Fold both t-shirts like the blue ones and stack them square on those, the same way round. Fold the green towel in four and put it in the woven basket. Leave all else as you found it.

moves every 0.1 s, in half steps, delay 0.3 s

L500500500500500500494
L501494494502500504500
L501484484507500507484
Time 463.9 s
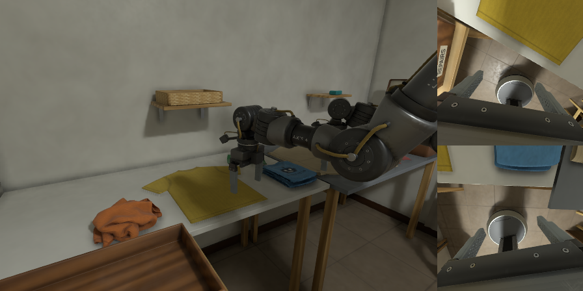C517 R605582450500600500571500570110e672544414 L522584413500600500571500570110e569534351

L501474470513500513500
L502464458517500517490
L504460451520500518500
L502458452522500520490
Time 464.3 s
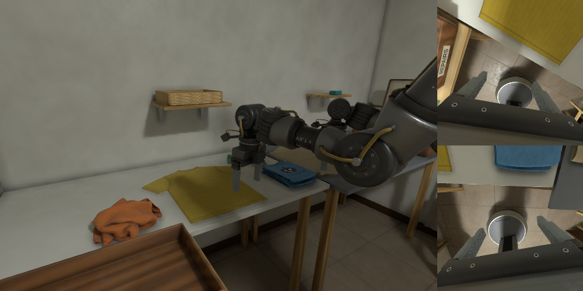C517 R605582450500600500571500570110e672544414 L521581410495600505571500570094e571537346

L502460452522500522500
L502458452522500522490
L502458452520500520500
L502458452520500520495
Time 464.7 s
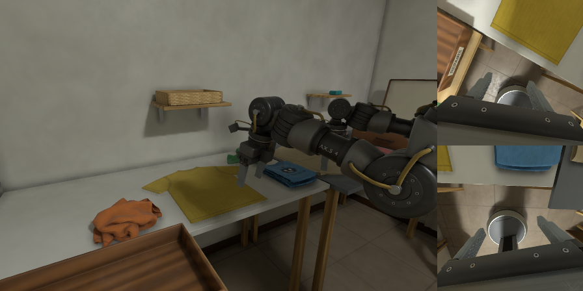C517 R605582450500600500571500570110e672544414 L522573400481596519571500570075e579543332

L500464458518500519500
L501474470513500513500
L501484484509500507500
L499494494
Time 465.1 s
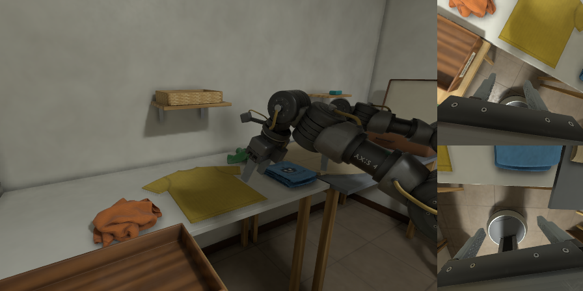C517 R605582450500600500571500570110e672544414 L523565390468589532571500570059e589546320

hold
hold
hold
B500500501
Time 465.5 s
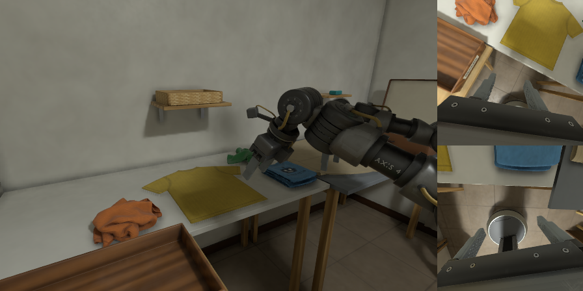C517 R605582450500600500571500570110e672544414 L523563388465587536571500570059e594546320

B502500508
B505500521
R498500500 L498502498 B508500537
B511501551
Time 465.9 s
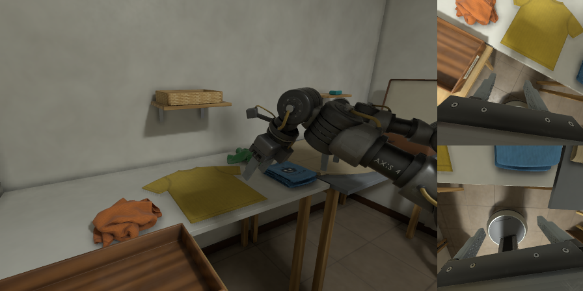C517 R605582450500600500571500571110e672544415 L522563388465587535571500571059e593546319

R496500498 L498502496 B514501562
B516501569
R498500498 B517501574
L500500500 B517501577
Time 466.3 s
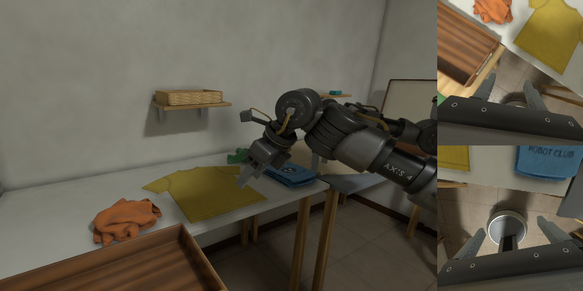C517 R588582445500600500561500580110e659544419 L515563372461587530561500579059e595546314

B516501576
B516501573
B515501565
B513501556
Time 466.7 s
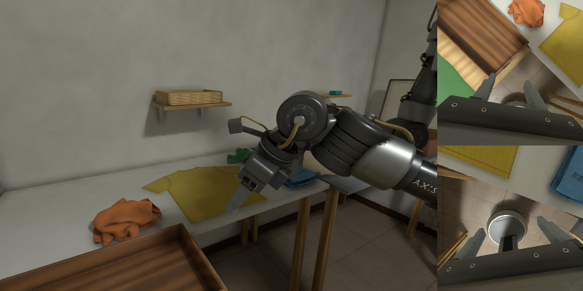C517 R563582432500600500542500591110e638544422 L507563345455587521542500591059e598546307

B510501544
L502498502 B507500530
R504498502 L502498502 B503500515
R504498504 L502498504 B504500504
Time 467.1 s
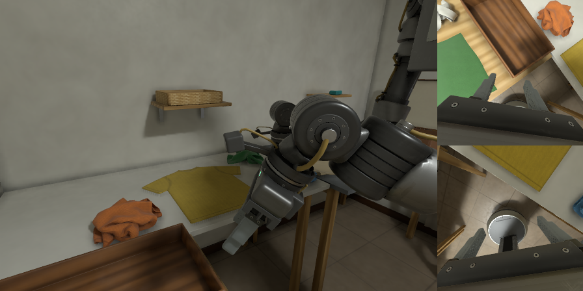C517 R546582419500600500526500596110e622544422 L506563324452587513526500596059e602546301

B513500499
B526500499
B537500499
B548500499
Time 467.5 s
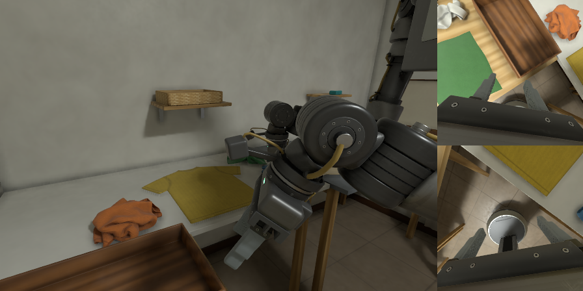C517 R543581417500600500524500597110e617544422 L505562321451586512524500597059e600546300

L492504501 B557500499
B563500499
B567500499
B569500499
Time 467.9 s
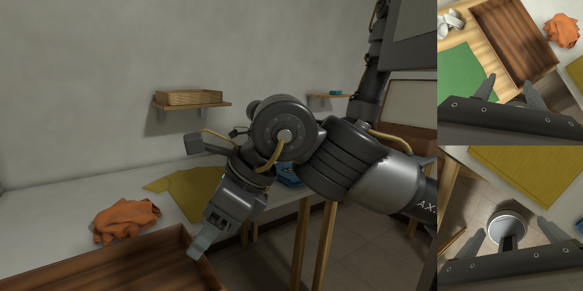C517 R524582422500600500524500597110e599544427 L486563326452587512524500597059e582546305

B568500499
R498502500 B564500499
B559500500
B551500500
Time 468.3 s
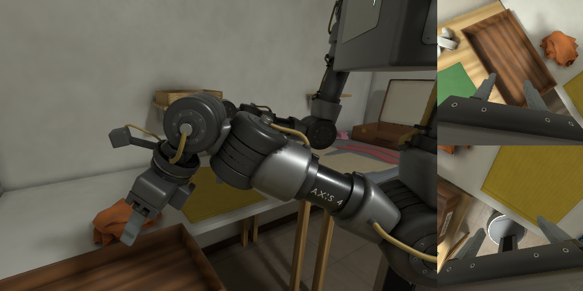C517 R497582429500600500524500597110e572544434 L458563333452587512524500597059e555546312

B542500500
B530500499
B518500500
L506496499500500502500 B506500498
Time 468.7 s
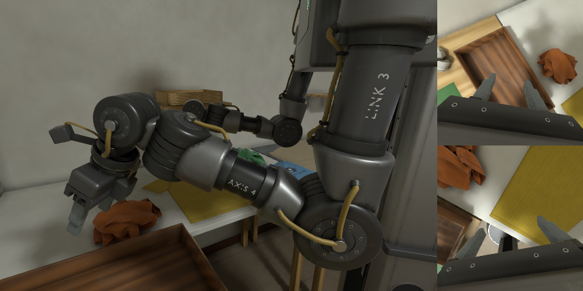C517 R475582434501600500524500597110e551544439 L437563339452587512524500597059e534546317

B502500492
B503500482
B506500470
L492504505 B507500458
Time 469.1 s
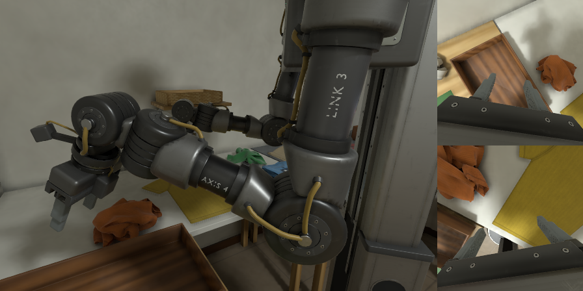C517 R472582436500600500525500597110e547544440 L432563341452587513525500597059e529546318

R496502504 B510500447
R502500504 B512500438
L504498502 B513499432
B514499425
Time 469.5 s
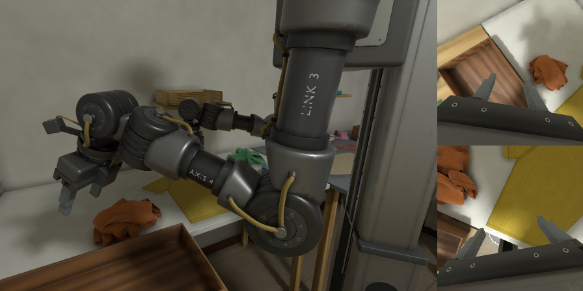C517 R476582447500600500536500593110e552544443 L426563357453587518536500593059e520546324

B515499421
L498500502 B515499418
B516499416
B516499418
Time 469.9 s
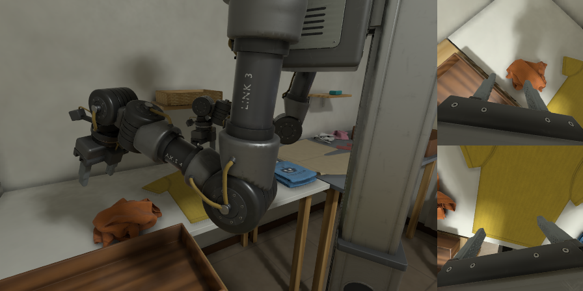C517 R489582467500600500554500584110e561544447 L421563389458586527554500584059e505546336

B516499420
B514499424
B513499430
B512499437
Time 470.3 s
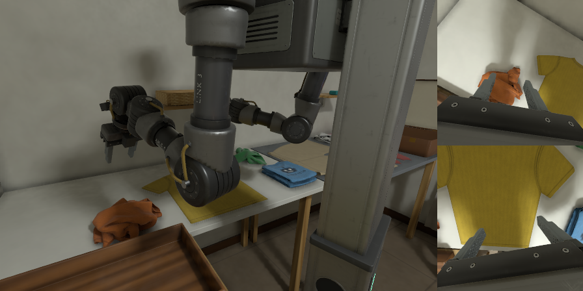C517 R506582485500600500573500569110e573544448 L422563426466587536573500569059e491546355

B511499447
B509499455
L500500498 B506500467
B504500478
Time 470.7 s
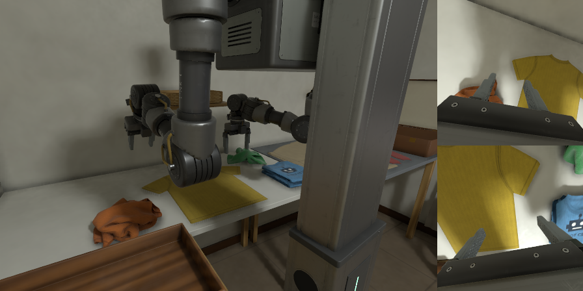C517 R523582497500600500584500554110e581544448 L430563454473587542584500554059e484546371

R498498498 B502500490
L498498496
L498500496
hold
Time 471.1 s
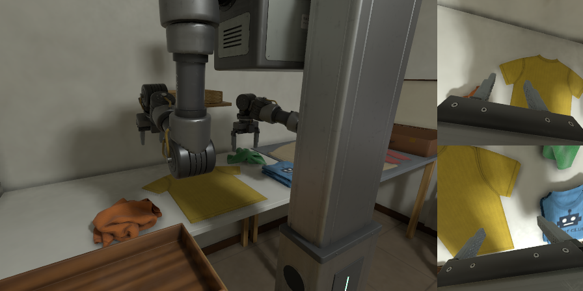C517 R530582500500600500588500548110e585544447 L434563464476587544588500548059e482546377

R500500500
hold
hold
R500502500 L500502500
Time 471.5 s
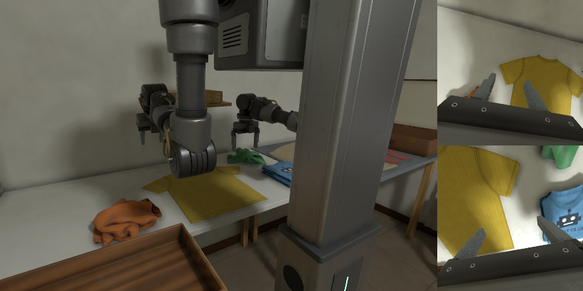C517 R530582500500600500588500548110e585544447 L434563463476587544588500548059e483546377

R500512500e500512500 L500512500e500512500
R500528500e500528500 L500528500e500528500
R500544500e500542500 L500544500e502542500
R500554500e502546498 L500554500e504546498
R500554500e502546498 L500554500e504546498
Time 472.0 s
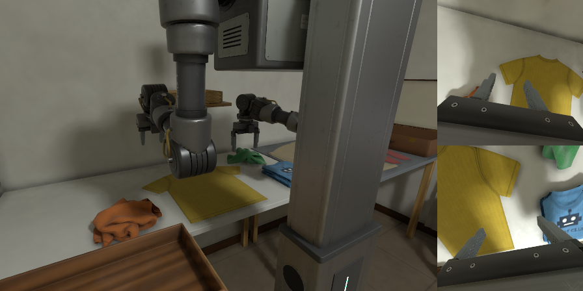C517 R530584500500600500588500548110e585547447 L434565463476587544588500548059e483549377

R500548500e502544500 L500548500e502544498
R500542500e500544500 L500542500e500544500
R500542500e500544500 L500540500e500544500
R500542500e500544500 L500542500e500544500
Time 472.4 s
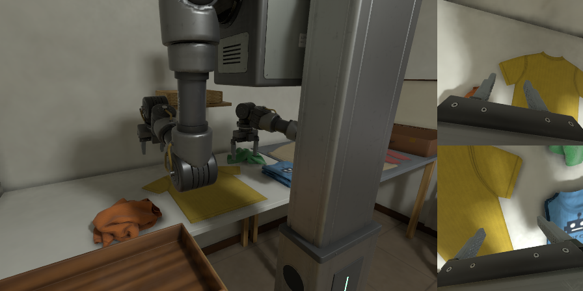C517 R530594500500600500588500548110e585556447 L433575463476587544588500548059e484558377

R500542500e500544500 L500544500e500544500
R500534500e498544500 L500536500e498544502
R500522500e498536500 L500522500e494536503
L500506500
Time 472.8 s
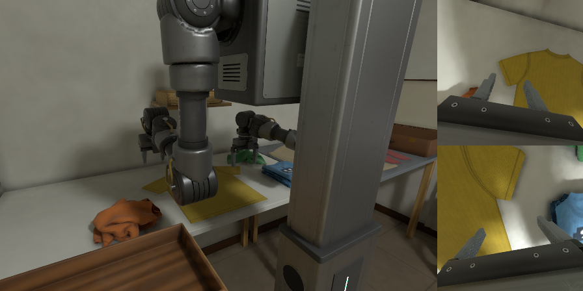C517 R530603500500600500588500548110e585565447 L433584463476587544588500548059e484567377

R500500500
hold
hold
hold
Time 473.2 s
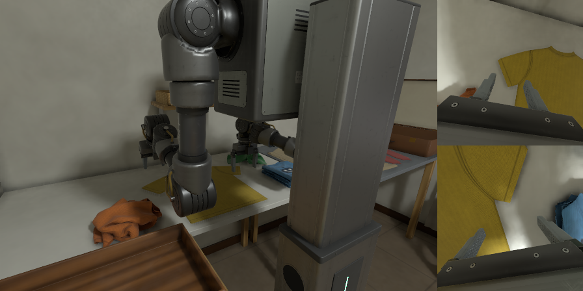C517 R530607500500600500588500548110e584569448 L433588463476586544588500548059e483571378

hold
B500500507
B500500520
L500500498 B500500535
R498500498 L498500496 B500500548
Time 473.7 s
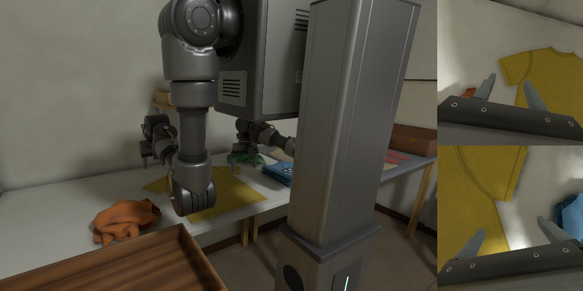C517 R530607500500600500588500548110e584569448 L433588463476587544588500548059e483571377

R496500498 B500500560
B500500569
L500500498 B500500574
B500500577
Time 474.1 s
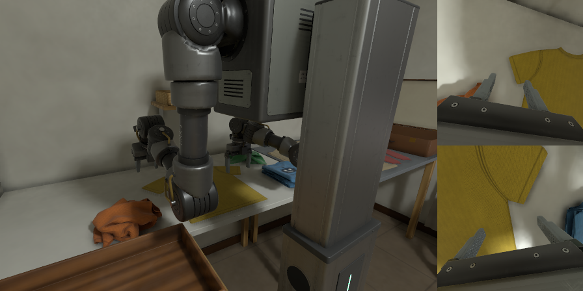C517 R518607497500600500582500557110e576569451 L426588450471587541582500557059e485571369

B500500577
B500500575
L500500500 B500500569
B500500561
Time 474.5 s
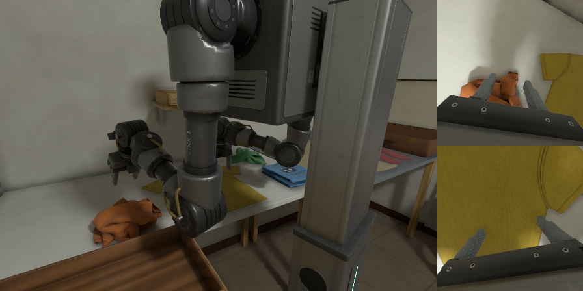C517 R495607487500600500568500574110e561569456 L415588421463587534568500573059e491571355

B500500549
L500500502 B500500536
R502500502 B500500522
L500500504
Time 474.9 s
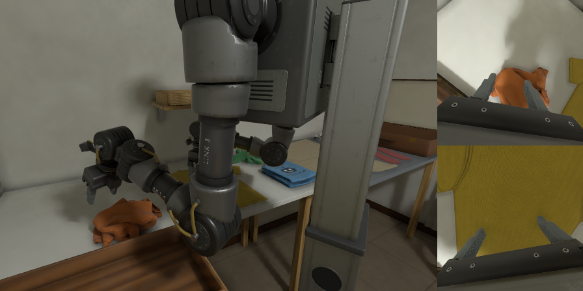C517 R477607475500600500552500585110e549569456 L411588395457587527553500585059e498571345

R502500502
hold
hold
R500500500 L500500500
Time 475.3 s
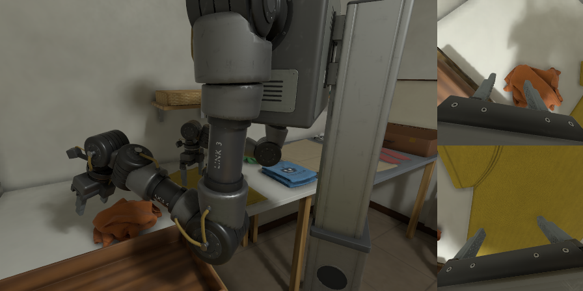C517 R472607471500600500548500588110e547569456 L411588388456586524548500588059e499571343

hold
hold
hold
Le493500491
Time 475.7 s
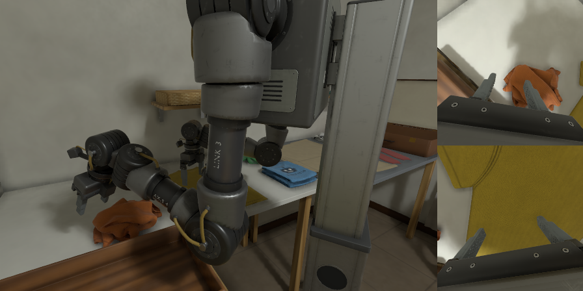C517 R472607471500600500548500588110e547569456 L411588388456587524548500588059e499571343

Le484500477
Le475498468
Le471496466
Le467496469
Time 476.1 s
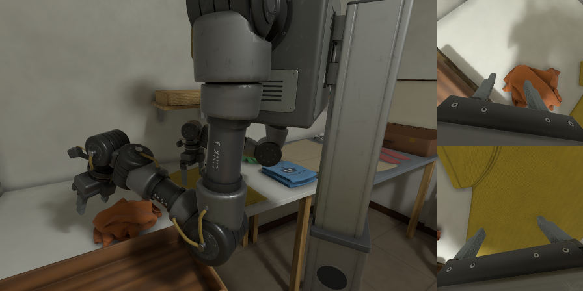C517 R472607471500600500548500588110e547569456 L411588388456586524548500588059e498571341

Le463496471
Le460494473
Le456490476
Le452488478
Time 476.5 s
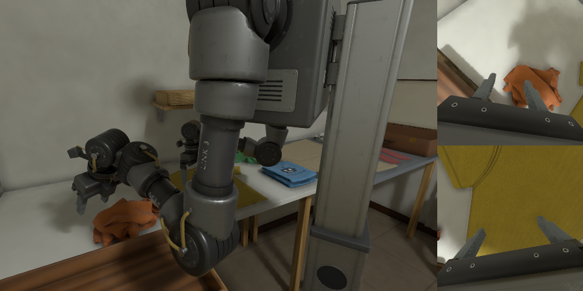C517 R472607471500600500548500588110e547569456 L411588388456586524548500588059e491571334

Le450486478
Le446486481
Le442482481
Le440480483
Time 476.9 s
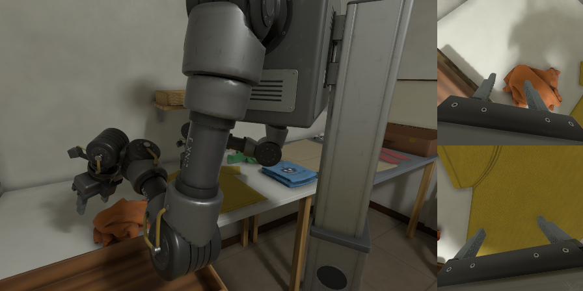C517 R472607471500600500548500588110e547569456 L411588388456586524548500588059e482569330

Le442478485
hold
Le479490494
hold
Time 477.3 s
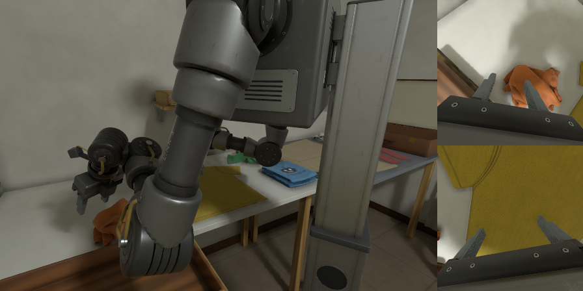C517 R472607471500600500548500588110e547569456 L411588388456586524548500588059e471565326

hold
hold
hold
hold
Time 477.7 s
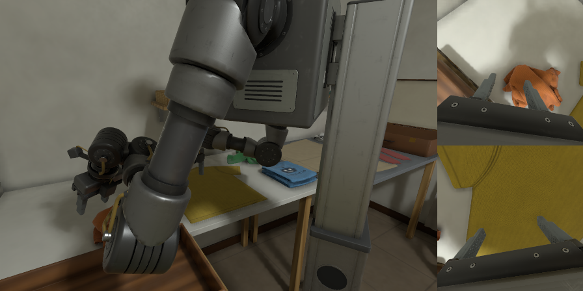C517 R472607471500600500548500588110e547569456 L411588388456587524548500588059e468564326

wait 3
Le510504503
Le531512507
Le549520512
Le555520513
Le554518515
Le552514518
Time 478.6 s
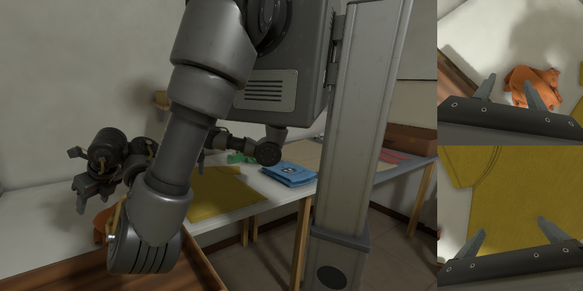C517 R472607471500600500548500588110e547569456 L411588388456587524548500588059e473566327

Le550514518
Le548512520
Le544510520
Le540508523
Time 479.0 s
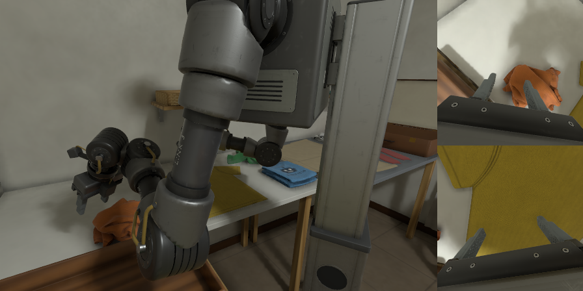C517 R472607471500600500548500588110e547569456 L411588388456587524548500588059e484569330

Le534506519
hold
hold
hold
